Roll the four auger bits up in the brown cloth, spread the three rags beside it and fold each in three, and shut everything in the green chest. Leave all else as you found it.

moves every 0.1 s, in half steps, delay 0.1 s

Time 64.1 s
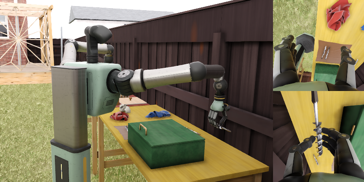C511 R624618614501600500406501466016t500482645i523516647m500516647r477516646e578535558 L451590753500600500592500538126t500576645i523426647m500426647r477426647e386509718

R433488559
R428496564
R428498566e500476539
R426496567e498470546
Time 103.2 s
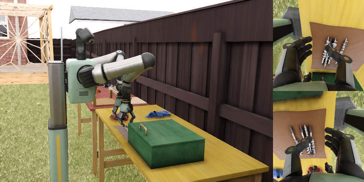C511 R489643677500600500405500468035t500473645i523526646m500526647r477526646e521530625 L476643717500600500595500532036t500527645i523474647m500474647r477474647e469531778

R495520497 L495520487e513512486
hold
hold
hold
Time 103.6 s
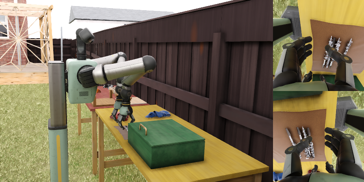C511 R488645677500600500405500468035t500473645i523526646m500526647r477526646e522533626 L476645715500600500595500532036t500528645i523474647m500474647r477474647e471532776

R499512502t500502500i500499500m500498500r500499500 L499512502t500499500i500502500m500502500r500502500
R501524502499500502500m500499500 L499526504t500498500i500501500m500501500r500501500
R502530499t500507498i500496499m500496499r500496499 L499530504499500502500t500492498i500504499m500504499r500504499
R502528499499500502500t500501500i500499500m500499500r500499500 L501528504t500500501i500501500m500501500r500501500
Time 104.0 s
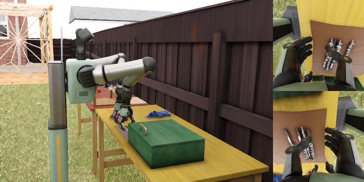C511 R489650677499600499405499468032t500475645i523525646m500524646r477525646e522536627 L476650716499600499595501532033t500526644i523475646m500475646r477475646e472536777

R500528500e503516510 L501528504t500495499i500504499m500504499r500504499
R500528500t500498501e503518505 L499528504500502500500t500502501i500500501m500500501r500500501
R500528500501500502500e502524506 L499528504499502502500
R500526500499500502500 L501526504
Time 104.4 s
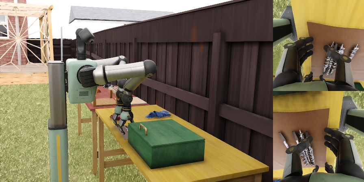C511 R489656677497600499405497468031t500475645i523524646m500524646r477524646e523541628 L476656717497600499595503531030t500524645i523477647m500477647r477477647e473541777

R502516499 L501516502
L498506501
R498498501
Rt500499500
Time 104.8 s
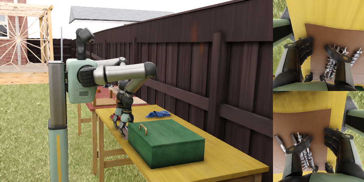C511 R489658677497600498405496468031t500475645i523524646m500524646r477524646e523542629 L476659717497600499595503531031t500525645i523476647m500476647r477476647e473543778

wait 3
R498502501 L498502499t500501500
R498504501
R499504498 L498504501
R499502498
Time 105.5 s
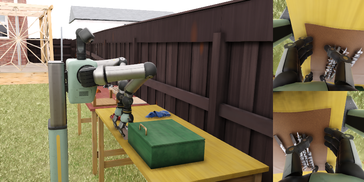C511 R489659678497600498405497468031t500475645i523524646m500524646r477524646e523543629 L476659717497600499595503531031t500525645i523476647m500476647r477476647e473543778

R498504499 Lt500502501
hold
hold
L498504501
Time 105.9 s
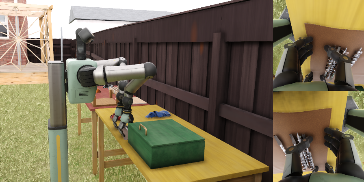C511 R489659678498600499405497468031t500475645i523524646m500524646r477524646e523543629 L476659717498600499595503531031t500525645i523476647m500476647r477476647e473543778

Lt500503501
hold
Rt500498501 L498502501
Li500500499r500500499
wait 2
R500504500t500502500i500497500m500497500r500497500 Lt500498500i500504500m500505499r500504500
Rt500504500i500496500m500495500r500496500 L500504500t500496500m500506499
R500504500i500496500r500496500 L502504499
R500504500t500504500i500496500m500495500r500496500 L500504500t500496500i500504500m500505500r500504500
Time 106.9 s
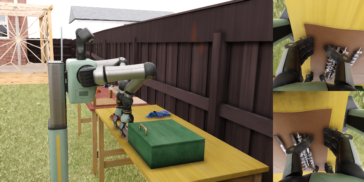C511 R490659678498600499405497468025t500477644i523521646m500520646r477521646e523543629 L477659717498600499595502532024t500522644i523480646m500481646r477480646e473543778

Ri500496500m500495500r500496500 L500502500t500496500i500504500m500504500r500504500
R499504498t500503501i500496500r500496500 Li500504500m500504500r500504500
R500502500t500503501i500496500m500495500r500496500 L500504500t500496500i500504500m500505500r500504500
R500504500t500503501i500496500m500495500r500496500 Li500504500r500504500
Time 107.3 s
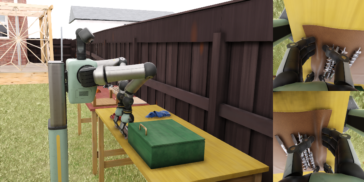C511 R491659678497600499405497468017t500481644i523517646m500515646r477517646e523543629 L478659718498600499595502532016t500518644i523484646m500485646r477484646e473543778

R499504498t500504500i500496500m500495500r500496500 L498504501t500497501i500504500m500504500r500504500
R499504498t500504500i500496500m500495500r500496500 L500504500t500497501i500504500m500505500r500504500
Rt500504500i500496500m500495500r500496500 L500504500t500497501i500505500r500504500
R499504498t500504500i500496500m500495500r500496500 L498504501t500496500i500505500m500505500r500505500
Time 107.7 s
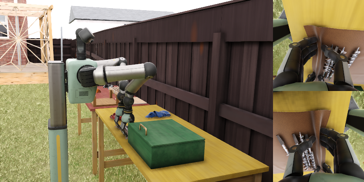C511 R491659678497600499405497468007t500485644i523512646m500510647r477512646e523543629 L478659718498600499595502532008t500515644i523489646m500490647r477488646e473543778

Ri500496500m500495500r500496500 L498504501t500496500i500505500m500505500r500505500
R498504499t500504500i500496500m500495500r500496500 Lt500501500i500505500m500506500r500505500
Ri500496500m500495500r500496500 Lt500501500i500505500m500502499r500505500
Rt500504500i500496500m500495500r500496500 L498504501i500505500m500501499r500505500
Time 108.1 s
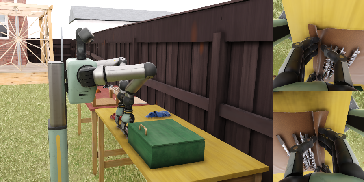C511 R491659678497600499405497468000t500487645i523508646m500505647r477508646e523543628 L478659718497600499595503531007t500516645i523494647m500491648r477494647e473543778

Rt500499500i500495500m500495500r500496500 Li500505500r500505500
R498504499t500499500i500495500m500499499r500496500 Li500502500m500502499r500503500
Ri500495500r500495500 Lt500491497i500504498m500507498r500504498
Ri500498500m500498499r500498500 Lt500482492i500508495m500512495r500508495
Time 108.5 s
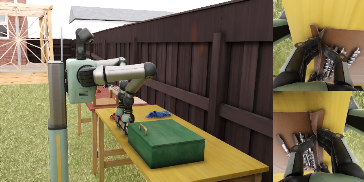C511 R491659678497600499405497468000t500486645i523503647m500504647r477503646e523543628 L478659718498600499595503531007t500515645i523498647m500491647r477497647e473543778

Rt500509497i500497498m500493498r500497498 Lt500475487i500511493m500515493r500512493
Rt500518492i500493496m500488496r500493496 Li500509495
Rt500524487i500490494m500485493r500490494 Lt500481490m500514494r500507497
hold
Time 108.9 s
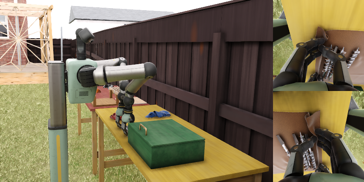C511 R491659678497600499405497468000t500488644i523496643m500505647r477498644e523543629 L479659718497600499595503531000t500508642i523508640m500492646r477504643e473543778

Rt500523487 Li500501500
Ri500498499
Rm500483493 Lm500516494r500505497
hold
R499500496 L496500501
R501496498499502502500 L501496502501500502500
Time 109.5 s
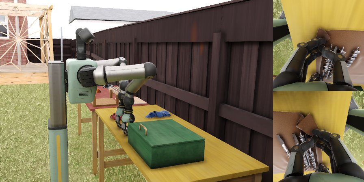C511 R491659678497600499405497468000t500489644i523492640m500505647r477497643e523543629 L479659718497600499595503531000t500507642i523509641m500491647r477505643e473543778

R504492499499502504500 L503494503499498504500i500501500
R506490500499500504500 L503492503499498504500m500518492r500505498
R506490500t500521488 L505490503t500489494i500502500
R504490501499500502500 L507488502501500504500
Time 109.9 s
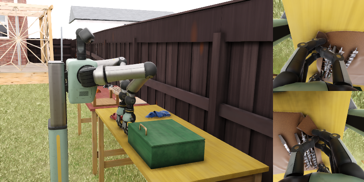C511 R493658679494600498405494468000t500490644i523492640m500507648r477493641e523542627 L480658718495600498595505532000t500500639i523510641m500491648r477509640e472542779

R504490501499500504500r500499500 L507490502499500504500m500518492r500501500
R507490502499500504500 L504490501497500505500r500501500
R505492503499500504500 L504492501499500504500i500501500
Rt500521488r500498499 Lt500490494m500519492r500501500
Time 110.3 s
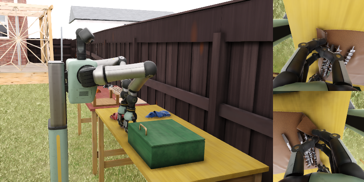C511 R494656679491600497406491468000t500491644i523492640m500507648r477493641e523540626 L481656719491600497594509532000t500499639i523511641m500491648r477510640e471541779

hold
L498498499
Ri500499500 Lt500489494
Rt500518490i500501501m500482492r500500501 Lt500491495i500499500m500518492r500499500
Rt500514493i500503502m500484494r500502501 L498494501t500502500i500488504m500507496r500488504
Rt500512495i500504503m500486495r500503502 L498490501t500519504i500475505m500491499r500477505
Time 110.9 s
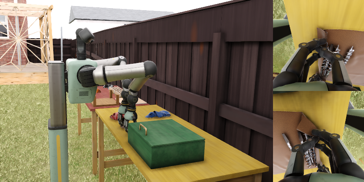C511 R494656679491600497406490468000t500491644i523492641m500507648r477493642e523540626 L481655719491600498594509532000t500500639i523511641m500491648r477511641e471540779

Rt500510495i500504502m500487495r500503501 L498488501t500527505i500464505m500486498r500466505
Rt500509496i500503502r500503502 L498488501t500525505m500487499r500473503
Rm500488495 L498488501m500487500r500482502
Rt500508496 L499490502r500491501
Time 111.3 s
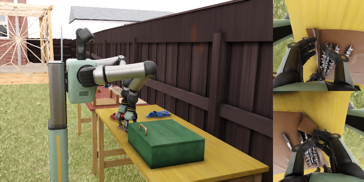C511 R494656679491600497406490468000t500490644i523496644m500507648r477497644e523540626 L481653719491600497594509532026t500523644i523478646m500479647r477479646e471539780

Rt500508497i500501501m500488496 L498494507499500498500r500496500
L499498511501500498500t500502500
Rt500507497r500501500 L499498513501500498500
L499498513501500498500
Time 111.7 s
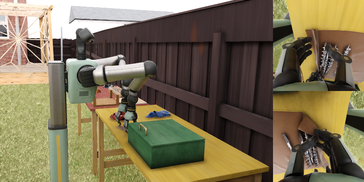C511 R494656679491600497406490468000t500490645i523497645m500506649r477497644e523540626 L481652721492600498594508532038t500528645i523473646m500473647r477473647e469538781

Rt500508496 L497498511501500496500
L497498511
L499500513501500498500
L499500513501500498500
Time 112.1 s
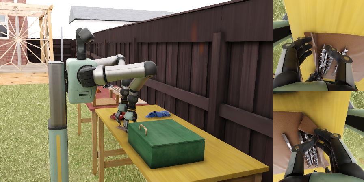C511 R494656679491600497406490468000t500490645i523497645m500506649r477498644e523540626 L481652724494600498595506532038t500528645i523473646m500473647r477473646e468538783

L499498513501500496500
L499498511
hold
Rt500508497
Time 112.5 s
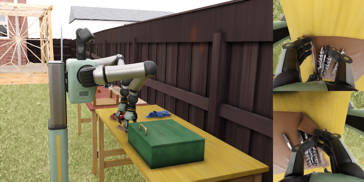C511 R494656679491600497406490468000t500490645i523497645m500506649r477498644e523540626 L482652726497600499595504532038t500529645i523473646m500473647r477473646e466537785

hold
hold
hold
L492502494t500497500i500503500m500503500r500503500
L487506489t500496499i500501500m500503499r500501500
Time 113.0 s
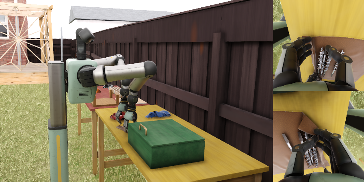C511 R494656679491600497406490468000t500490645i523497645m500506649r477498644e523540626 L481652726497600499595504532038t500528645i523474646m500473647r477474646e467538785

L484508486t500499500m500502500
L482508486t500498500i500501500m500501500r500501500
L481508484t500496499i500502500m500503500r500502500
L484508486t500499500i500500501m500501500r500501500
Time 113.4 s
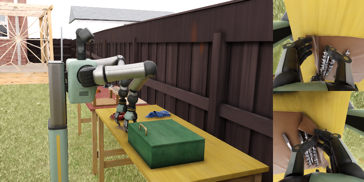C511 R494656679491600497406490468000t500490645i523497645m500506649r477498644e523540626 L478654723497600499595504532032t500525645i523475646m500476647r477475646e468540783

L490508492i500501500
L495510497
L498510499
L498510499
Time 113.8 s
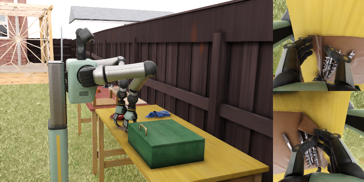C511 R494656679491600497406490468000t500490645i523497645m500506649r477498644e523540626 L477656722497600499595504532031t500525645i523476646m500476647r477476646e469542782

L498510499
L498508499
L498504499
hold
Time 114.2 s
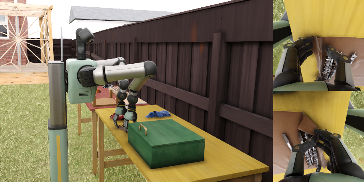C511 R494656679491600497406490468000t500490645i523497645m500506649r477498644e523540626 L477658722496600499595504532031t500525645i523476646m500476647r477476646e470543782

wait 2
L498500501
L498502501
hold
L498502499
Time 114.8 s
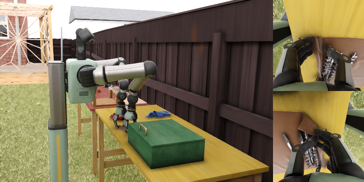C511 R494656679491600497406490468000t500490645i523497645m500506649r477498644e523540626 L477659722497600499595504532031t500525645i523476646m500476647r477476646e470544782

L498504499
Lt500501500
L498502499
L498502499500500500500t500502501
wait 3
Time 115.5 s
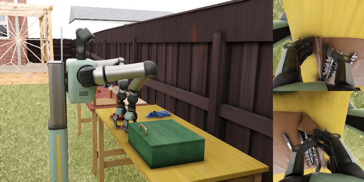C511 R494656679491600497406490468000t500490645i523497645m500506649r477498644e523540626 L477659722497600499595503532031t500525644i523476646m500476647r477476646e470544782

Lt500498501i500503500m500504500r500503500
L500502500t500496500i500505500m500505500r500505500
L502502499m500505500
L502502499t500496500i500505500m500505500r500505500
L500502500t500496500i500505500m500505500r500505500
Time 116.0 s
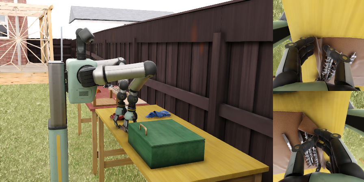C511 R494656679491600497406490468000t500490645i523497645m500506649r477498644e523540626 L477659722497600499595503532023t500522644i523480646m500481647r477480646e470544782

L500502500m500505500
L500502500t500496501i500505500m500505500r500505500
L501502502i500505500m500505500r500505500
L501502502t500496501i500505500m500505500r500505500
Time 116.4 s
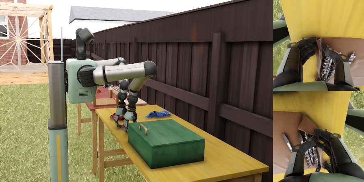C511 R494656679491600497406490468000t500490645i523497645m500506649r477498644e523540626 L478659722497600499595503532014t500518645i523486646m500486647r477485646e470544782

L500504500t500495500i500505500m500505500r500505500
L500504500t500495500i500505500m500506500r500505500
L500502500t500495500i500505500m500506500r500505500
L500502500t500496500i500505500m500506500r500505500
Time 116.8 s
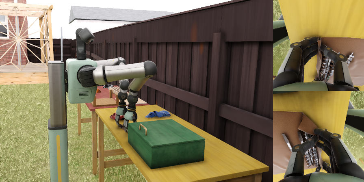C511 R494656679491600497406490468000t500490645i523497645m500506649r477498644e523540626 L479659723497600499595503532003t500513645i523491647m500492647r477491647e470544782

Lt500496500i500505500m500506500r500505500
Lt500495500i500505500m500504499r500505500
Lt500499500i500505500m500502499r500505500
Lt500496498i500501499m500505498r500501499
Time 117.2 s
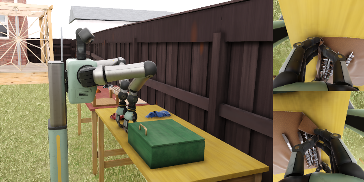C511 R494656679491600497406490468000t500490645i523497645m500506649r477498644e523540626 L479659723497600499595503532000t500512646i523497647m500494648r477496647e470543782

L498502501t500493497i500502499m500508498r500502499
Lt500490496i500503498m500509497r500503498
hold
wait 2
R502496501499500502500 L500498500499500502500
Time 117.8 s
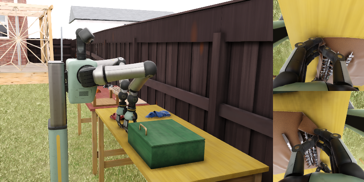C511 R494656679491600497406490468000t500490645i523497645m500506649r477498644e523540626 L479659723497600499595503532000t500511645i523500645m500494648r477500645e469543782

R504494501 L502494501498500507500
R507494502499500502500 L506490500498500507500
R507494502499500504500 L506488500498500507500
R507494502499500504500 L504488501496500507500
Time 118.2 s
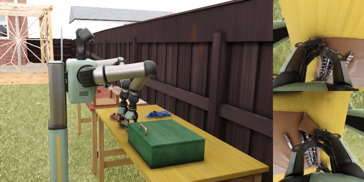C511 R495655680488599496406488468000t500490645i523497645m500506649r477498644e523540625 L480657723493600497594508532000t500510645i523501645m500493648r477500645e469543783

R507494502497500505500 L506490500496500507500
R507494502497500505500 L506490500498500507500
R507492502498500507500 L507490502500500506500
R508492500 L507490502498500507500
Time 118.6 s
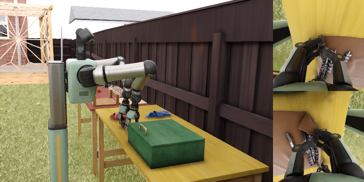C511 R497654680484599494407484468000t500490645i523497645m500506649r477498644e523539626 L482655723487599495594514532000t500510645i523501645m500493649r477500645e468542784

R508492500499500504500 L506490500498500507500
R507494502498500507500 L507490502498500507500
R507494502498500507500 L507492502498500507500
R507494502498500507500 L507492502498500507500
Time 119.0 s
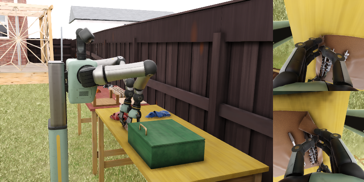C511 R499652681480598493407479469000t500490645i523497645m500506649r477498644e523539625 L483654724482598494593519531000t500510645i523501645m500493649r477500645e468541784

R509494502498500507500 L507492502498500507500
R509496502498500507500 L509492502498500507500
R507496502498500507500 L509494504498500507500
R507496502498500507500 L509496504498500509500
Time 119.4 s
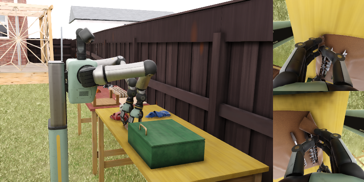C511 R501652681475596491409473469000t500490645i523497645m500506649r477498644e523539626 L485652724477597492592524531000t500510645i523501645m500493649r477500645e469541783

R509496504498500507500 L509496504496500509500
R509496502498500507500 L511496503496500509500
R507496502498500507500 L511496503498500509500
R507498502498500507500 L509496502498500509500
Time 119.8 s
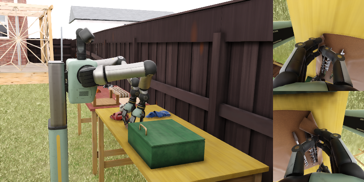C511 R503651682470595490410468470000t500490645i523497645m500506649r477498644e523540628 L488652725470595490590532530000t500510645i523501645m500493649r477500645e470541781

R509498502497500505500 L509496502498500507500
R504496501499500502500 L507498502
hold
R498498501 L498498499500500500500
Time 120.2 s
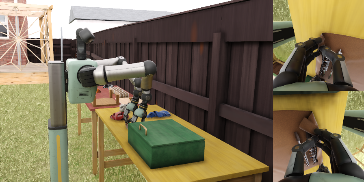C511 R505651683466593488411464470000t500490645i523497645m500506649r477498644e523540629 L490651726466593488589536530000t500510645i523501645m500493649r477500645e471541780

hold
R500500500501500502500
R504500501499500504500 L504498501499500504500
R509498502498500507500 L509498504498500507500
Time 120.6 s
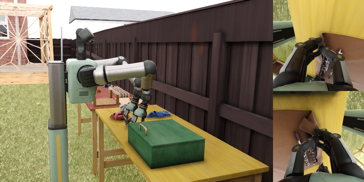C511 R505651683465593488412464470000t500490645i523497645m500506649r477498644e523540630 L490651726466593488588536530000t500510645i523501645m500493649r477500645e471542779

R511498503498500509500 L512498505496500509500
R511500503498500509500 L512498505496500509500
R511500503496500509500 L511498503498500509500
R511500501496500509500 L511498503498500509500
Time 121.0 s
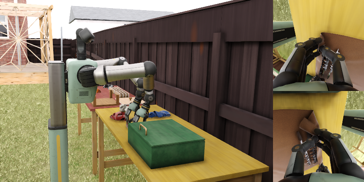C511 R507651684460590487414457471000t500490645i523497645m500506649r477498644e523542633 L493651727460590486586543528000t500510645i523501645m500493649r477500645e473543777

R511500501496500509500 L511498503498500509500
R511500503498500507500 L511498503498500509500
R512500505498500507500 L511500503498500507500
R511500503498500507500 L511500501497500505500
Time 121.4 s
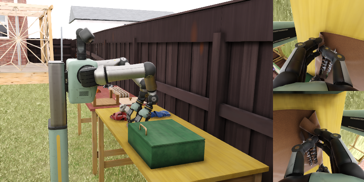C511 R510651685454587485417451472000t500490645i523497645m500507649r477498644e522543637 L495651728454587485583549528000t500510645i523501645m500493649r477500645e476544772

R509500502498500507500 L509500502498500507500
R507500502498500507500 L509500504498500507500
R509500502497500505500 L509500504498500507500
R509500504497500505500 L509500504498500507500
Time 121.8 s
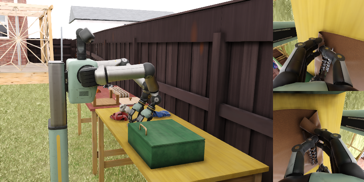C511 R513651685449584483420446473000t500490645i523497645m500507649r477498644e521545642 L498651729449585483580553527000t500510645i523501645m500493649r477500645e478545768

R509500504498500507500 L509502504498500507500
R509502502500500506500 L509502504
L504500501499500502500
hold
